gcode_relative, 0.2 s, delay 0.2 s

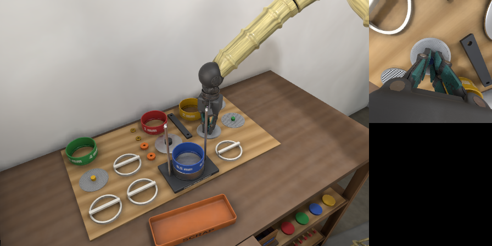R 731 -250 32, 0 0 -100, 100 7 0, 11. Base. Camera 424 496 748, 37 -66 -65, -88 -47 -3

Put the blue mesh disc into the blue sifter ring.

G91 G1 X0.3 Y-0.2 Z30.0 A0.0 B0.0 C0.0 S0.3
